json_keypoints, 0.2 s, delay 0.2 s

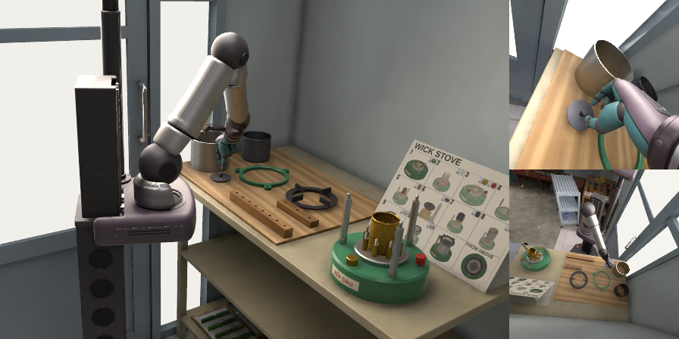R 301 407 70, -1 3 -100, -9 100 3, 14, tips 15 26 124, 16 67 125, 6 44 74, -10 40 66, -21 39 59. Base. Camera -28 -1377 776, 23 90 -37, 97 -22 6
{"arm": {"points": [301.6, 402.9, 190.4, 302.3, 389.7, 69.9, 299.2, 423.5, 71.0], "thumb": [15.3, 26.1, 124.2], "index": [15.5, 66.6, 125.0], "middle": [5.8, 43.5, 74.0], "ring": [-9.7, 40.4, 66.0], "little": [-20.8, 38.7, 59.5]}, "base": [0.0, 0.0, 0.000]}

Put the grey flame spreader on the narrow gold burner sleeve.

{"arm": {"points": [299.2, 404.0, 184.9, 300.9, 390.9, 64.5, 297.3, 424.6, 65.5], "thumb": [15.1, 26.2, 124.2], "index": [15.3, 67.0, 125.0], "middle": [5.7, 43.4, 74.0], "ring": [-9.8, 40.6, 66.0], "little": [-20.6, 38.7, 59.5]}}
